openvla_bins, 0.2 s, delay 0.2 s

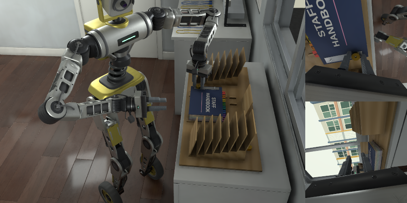R 47 11 1393, 100 -1 -6, 4 84 55, 30. L 225 -80 1609, 5 78 62, -83 -31 46, 31. Base. Camera 1894, -5 -78 -62

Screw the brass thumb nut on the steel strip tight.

128 128 128 128 128 128 69 128 128 128 124 62 76 71 128 128 128
